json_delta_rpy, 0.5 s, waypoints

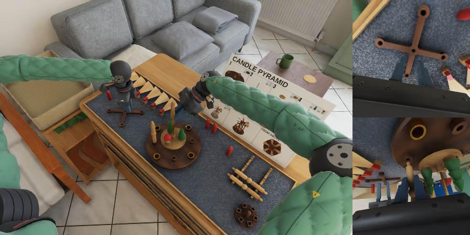R 673 186 863, -60 37 -71, -52 -85 0, 14. L 614 408 808, 0 0 -100, 81 59 0, 27. Camera 244 -160 1566, 48 38 -79, 63 -77 2

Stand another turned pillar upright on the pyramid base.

{"right": {"position": {"x": 0.1, "y": -0.9, "z": -12.9}, "grip": 0.00}, "left": {"position": {"x": -0.1, "y": -0.2, "z": 0.1}}}
